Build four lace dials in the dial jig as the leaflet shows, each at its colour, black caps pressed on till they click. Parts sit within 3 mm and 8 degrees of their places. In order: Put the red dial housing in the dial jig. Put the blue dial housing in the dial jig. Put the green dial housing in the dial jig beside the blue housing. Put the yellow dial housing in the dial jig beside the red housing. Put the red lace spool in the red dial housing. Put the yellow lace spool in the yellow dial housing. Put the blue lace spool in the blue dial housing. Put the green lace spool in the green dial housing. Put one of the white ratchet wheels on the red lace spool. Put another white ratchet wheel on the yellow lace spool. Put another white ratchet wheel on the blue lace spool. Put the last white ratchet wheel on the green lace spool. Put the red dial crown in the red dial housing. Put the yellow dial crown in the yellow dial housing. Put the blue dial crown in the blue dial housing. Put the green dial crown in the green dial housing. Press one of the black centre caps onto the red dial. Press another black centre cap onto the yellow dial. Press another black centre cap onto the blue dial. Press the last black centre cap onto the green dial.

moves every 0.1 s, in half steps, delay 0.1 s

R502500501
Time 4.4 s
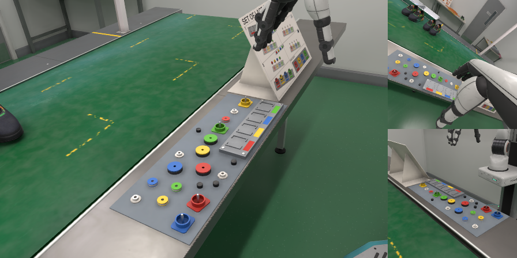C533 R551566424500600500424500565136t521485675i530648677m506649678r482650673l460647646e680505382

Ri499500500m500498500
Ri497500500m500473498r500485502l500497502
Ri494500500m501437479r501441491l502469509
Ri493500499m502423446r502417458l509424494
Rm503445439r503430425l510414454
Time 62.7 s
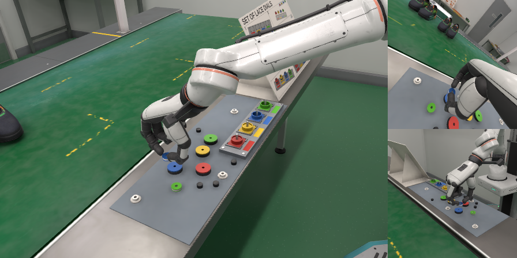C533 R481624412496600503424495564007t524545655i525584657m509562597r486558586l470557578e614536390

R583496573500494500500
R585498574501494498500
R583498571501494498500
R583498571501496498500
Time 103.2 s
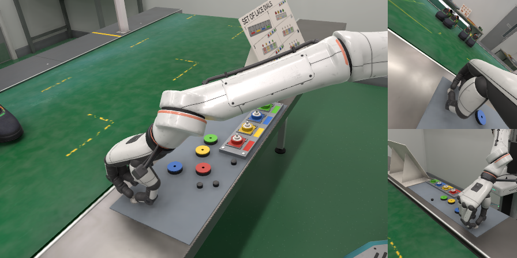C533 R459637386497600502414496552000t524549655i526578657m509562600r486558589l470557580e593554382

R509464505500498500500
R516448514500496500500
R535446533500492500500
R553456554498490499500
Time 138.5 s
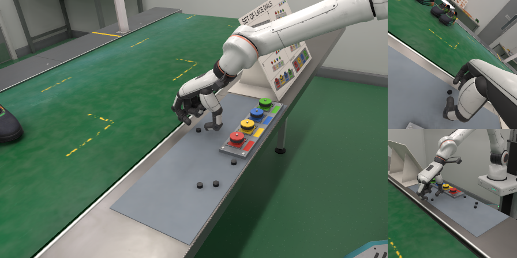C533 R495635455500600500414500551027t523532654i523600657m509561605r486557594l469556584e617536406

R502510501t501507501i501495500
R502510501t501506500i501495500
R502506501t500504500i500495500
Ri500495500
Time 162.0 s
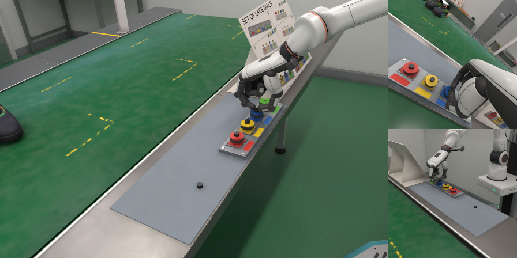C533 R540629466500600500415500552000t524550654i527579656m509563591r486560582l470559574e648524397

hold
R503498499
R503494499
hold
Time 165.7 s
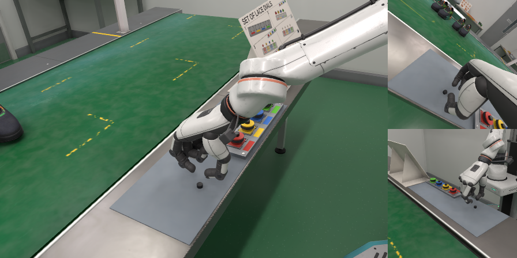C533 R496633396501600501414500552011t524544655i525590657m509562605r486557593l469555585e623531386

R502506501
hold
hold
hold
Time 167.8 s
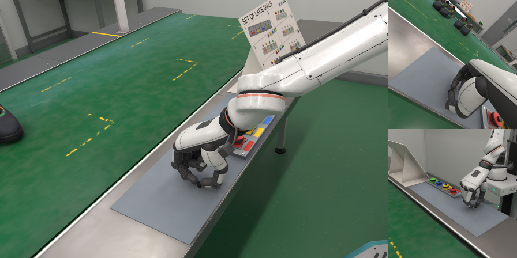C533 R496635395500600500414500551000t524550655i526579657m509562598r486557587l470557579e624531386

R522440533500492500500m500500496r499501496l500500497
R536446555500488500500m500500496l500501497
R547462573498488499500m500501496r500501497l500501497
R552478583498488499500
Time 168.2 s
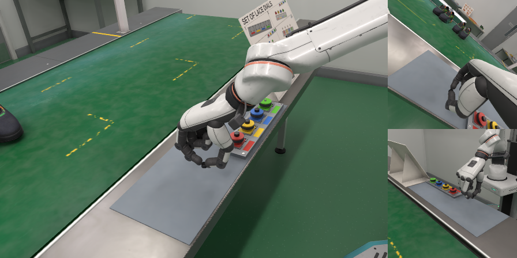C533 R501624404500600501411500545000t524550655i526579657m509562593r486557583l470558575e633527390

R555490587500486500500m500502498r500502498l500501498
R557496587500486500500
R555498585500488500500
R556498589501488498500r499502499
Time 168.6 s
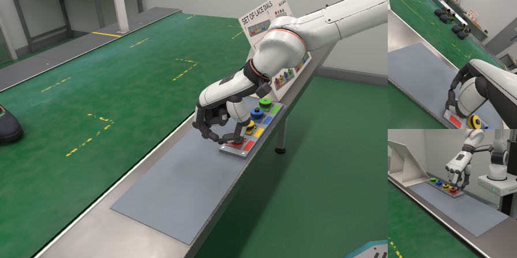C533 R513622423500600500407500536000t524550655i526579657m509564590r486559581l469559573e642525393

R556498589501486498500
R557500587501486498500
R555498587502488501500
R557498587502486501500
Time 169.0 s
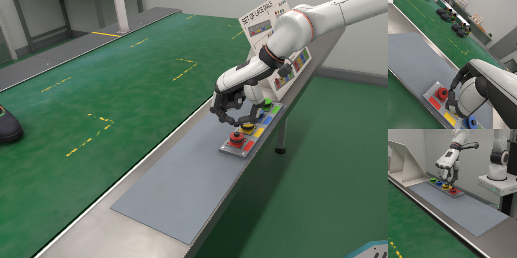C533 R524622442500600500403500526000t524550655i526579657m509564590r485561580l469559573e646524395

R559498588501486498500
R557500587501486498500
R555500587501486498500
R555502587501488498500
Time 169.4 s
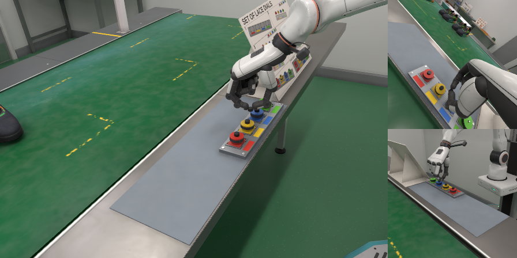C533 R534622459499600500401500517000t524550655i526579657m509564590r485561580l469559573e646525399

R554504584501488498500
R550508576501488498500
R537516557501490498500
R521520532
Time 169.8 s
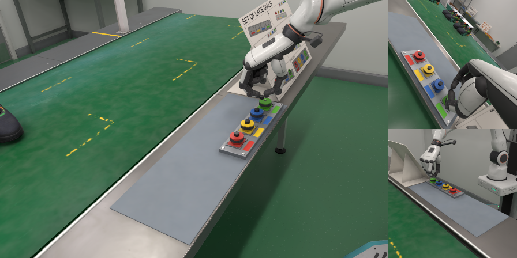C533 R547624479500600500400500507000t524550655i526579657m509564590r485561580l469559573e644527408

R510514514
hold
R501498498502500501500
hold
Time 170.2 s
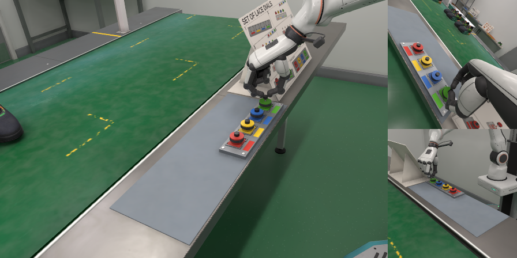C533 R548626482500600500400500506000t524550655i526579657m509564590r485561580l469559573e643527410

hold
R501498496
R501500496
hold
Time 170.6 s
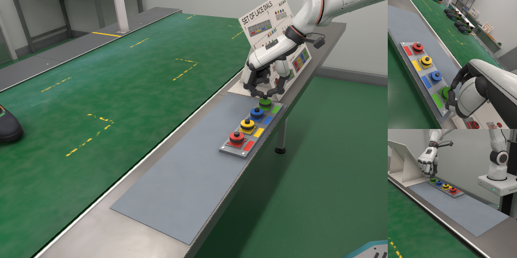C533 R548626481500600500400500505000t524550655i526579657m509564590r485561580l469559573e644527409

hold
R503502499
R503504499
R503506499
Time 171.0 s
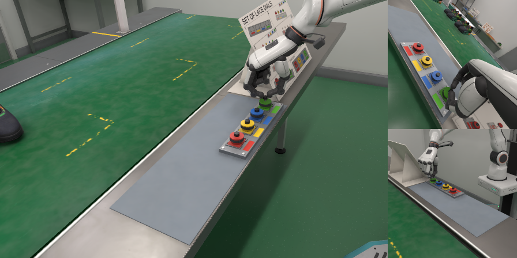C533 R548627481500600500400500505000t524550655i526579657m509564590r485561580l469559573e643527409

R500506500
R500510500
R503512499
R503516499
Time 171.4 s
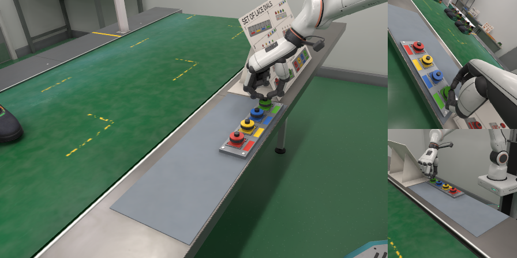C533 R548628481500600500400500506000t524550654i526578657m509564590r485561580l469559573e643527410

R503520499
R503524499
R503526499t501505499i500497499m500499501r500500501l501500501
R503530497
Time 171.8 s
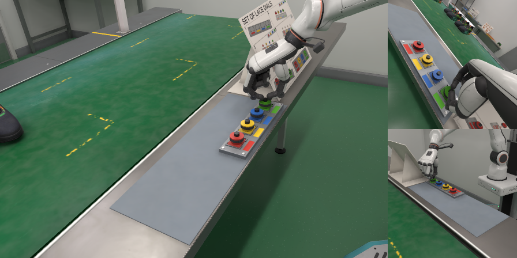C533 R548629482499600500400499506001t524549653i527578656m509564590r485561580l469559573e643528410

R503532497
hold
hold
R501518498i501495499m500500501r500500501l501499501
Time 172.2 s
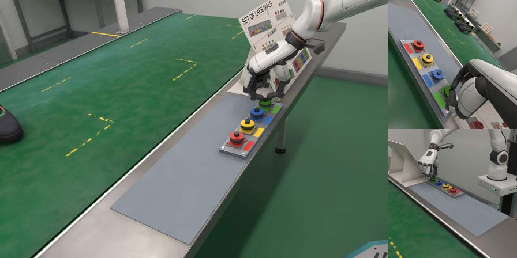C533 R548630482499600501400499506000t524550652i526579656m509563591r486561581l469559574e643528410

R501508498
R501502498
R501498498
R501498498
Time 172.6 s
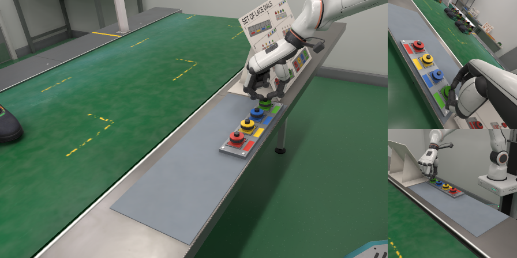C533 R548629482500600500400500506000t524550654i526579657m509563592r486560582l470558575e643528410

hold
hold
R503496499
R503494499
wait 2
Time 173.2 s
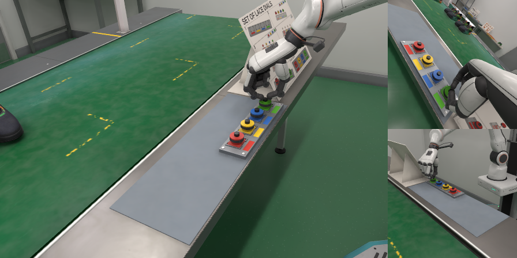C533 R548628481500600500400500505000t525550654i526579657m509563592r486560582l470558575e643527410

hold
R500500500t500502499i500498499
R500502500t499500500i500499500
Rt500499500i500501500
R503500499t500498500i500502500
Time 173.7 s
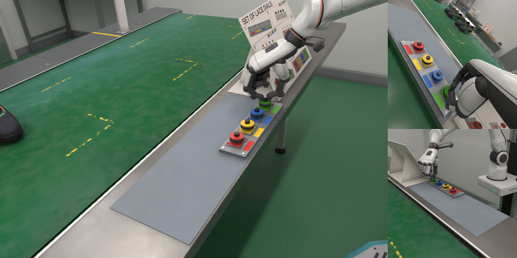C533 R548629481500600500400500505000t524550654i526579657m509563592r486560582l470558575e643528410

Rt500497500i500503500
Rt500496500i499504500
Rt500492500i499511500m500499505r500498504l500498503
Rt500492500i499511500m500499508r500498506l501497504
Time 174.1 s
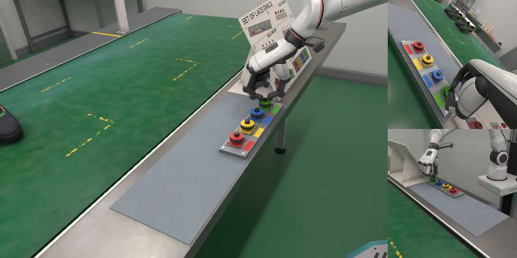C533 R548629481500600500400500505005t524546654i526583657m509563592r486560582l470558575e643527410

Rt500496500i499508500m499500509r500500505l501497505
Rm499500508r500501505l501498504
R503496499t500501500i499499500r500500503l500500502
R505478498t499496500i499504499m500500503r500500503l501500503
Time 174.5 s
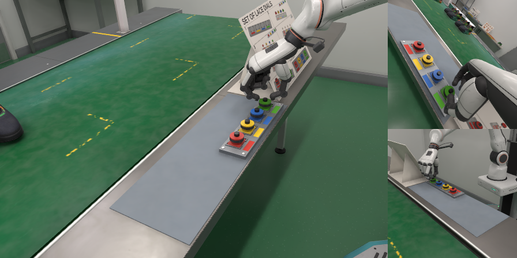C533 R548629481500600500400500505015t524541654i524593657m509562603r486559589l470554581e643527410

R508452496t499492500i499507499m500500502r500499502
R524428487r500499502l501500502
R545420473t500496500r500499502l500501502
R565424459r500499502
